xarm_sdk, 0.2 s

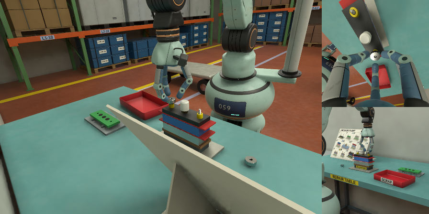R 450 -67 151, -1 -1 -100, 38 -92 0, 32, tips 0 -24 146, 21 12 146, -21 12 147. Base. Camera 898 211 357, -74 -52 -42, -55 83 -7
arm.set_servo_cartesian([450.1, -67.1, 151.2, 179.7, 0.5, 22.4])
arm.set_gripper_position(191)
arm.move_thumb(0.0, -23.8, 146.3)
arm.move_index(20.7, 12.2, 146.5)
arm.move_middle(-21.0, 11.9, 146.6)
base.move(0.0, 0.0, 0.0)

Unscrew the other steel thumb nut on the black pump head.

arm.set_servo_cartesian([450.1, -67.2, 151.1, 179.9, 0.0, -7.1])
arm.move_thumb(0.0, -23.0, 145.6)
arm.move_index(20.3, 11.6, 146.6)
arm.move_middle(-21.1, 11.9, 146.5)
base.move(0.0, 0.1, 0.0)
